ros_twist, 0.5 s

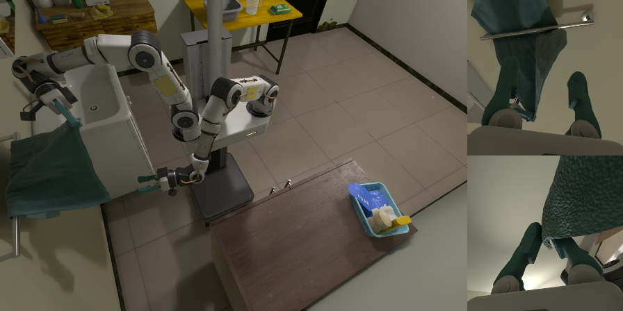R 139 -505 1243, 88 33 -33, -34 -2 -94, 2. L 249 -415 992, -14 -99 4, 89 -11 44, 57. Camera 696 -326 1741, -48 30 -83, 43 90 7

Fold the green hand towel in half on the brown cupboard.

right_twist: {linear: {x: 0.000, y: 0.000, z: 0.000}, angular: {x: 0.00, y: 0.00, z: 0.00}}
right_gripper: {position: 0.000}
left_twist: {linear: {x: 0.022, y: -0.132, z: 0.033}, angular: {x: -0.04, y: -0.13, z: 0.03}}
left_gripper: {position: 0.054}
